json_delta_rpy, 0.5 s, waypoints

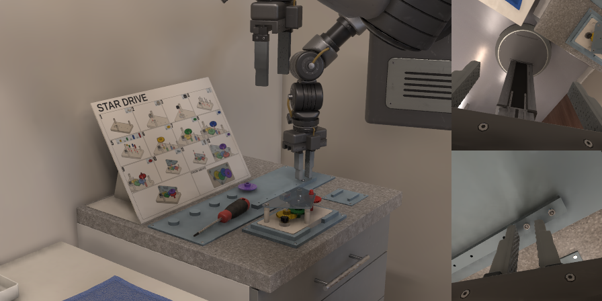R 397 -504 31, 0 0 -100, -59 -81 0, 21. L 315 38 394, 0 0 -100, 0 -100 0, 110. Camera -27 1119 593, 35 -89 -29, -93 -37 0

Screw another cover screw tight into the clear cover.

{"right": {"position": {"x": 0.4, "y": -0.4, "z": -7.6}, "rotation": {"roll": 0.0, "pitch": 0.0, "yaw": -0.1}, "grip": 0.00}, "left": {"position": {"x": 0.3, "y": 0.4, "z": 0.0}}}
